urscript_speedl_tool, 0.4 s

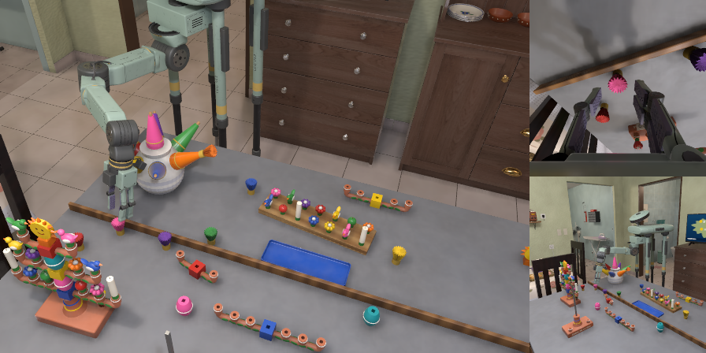R -395 990 964, -16 97 -21, 78 0 -63, 53. Base. Camera 1085, 2 66 75, 100 -3 0

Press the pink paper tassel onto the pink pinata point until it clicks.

speedl(in_tool([-0.001, -0.001, 0.027, 0.00, 0.00, 0.00]), a=5)
rq_move(143)
set_base([0.000, 0.000, 0.000])
